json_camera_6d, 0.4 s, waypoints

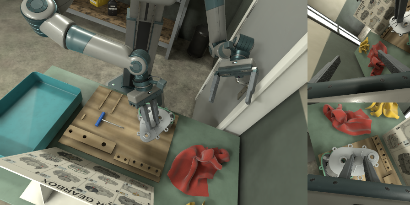R -4 84 730, 18 83 52, -72 47 -50, 32. L 282 -10 686, -34 90 -28, -68 -3 73, 128. Base. Camera 757, 18 -58 -79
{"right": {"position": [-0.004, 0.084, 0.730], "rotation": [0.667, 0.290, -0.686, -0.724, 0.470, -0.505], "gripper": 0.032}, "left": {"position": [0.282, -0.010, 0.686], "rotation": [-0.646, -0.439, -0.624, -0.683, -0.033, 0.730], "gripper": 0.128}, "base": [0.000, 0.000, 0.000]}

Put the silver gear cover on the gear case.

{"right": {"position": [0.010, 0.067, 0.745], "rotation": [0.896, 0.027, -0.442, -0.319, 0.732, -0.602], "gripper": 0.000}, "left": {"position": [0.282, -0.010, 0.686], "rotation": [-0.647, -0.438, -0.624, -0.682, -0.033, 0.730], "gripper": 0.128}, "base": [0.000, 0.000, 0.000]}
